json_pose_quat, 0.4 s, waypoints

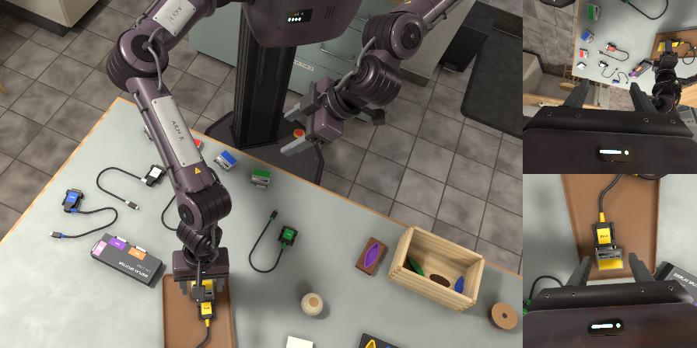R 634 -368 863, 20 -3 -98, -15 -99 0, 64. L 462 -157 1148, -20 -49 -85, 93 -37 -1, 70. Camera 926 -417 1895, -45 21 -87, 26 96 10
{"right": {"position": [0.634, -0.368, 0.863], "rotation": [0.008, 0.992, -0.076, 0.101], "gripper": 0.064}, "left": {"position": [0.462, -0.157, 1.148], "rotation": [0.151, 0.794, 0.542, -0.230], "gripper": 0.070}}

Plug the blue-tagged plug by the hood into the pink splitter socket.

{"right": {"position": [0.619, -0.387, 0.921], "rotation": [0.011, 0.982, -0.177, 0.069], "gripper": 0.089}, "left": {"position": [0.465, -0.155, 1.141], "rotation": [0.152, 0.794, 0.541, -0.230], "gripper": 0.088}}
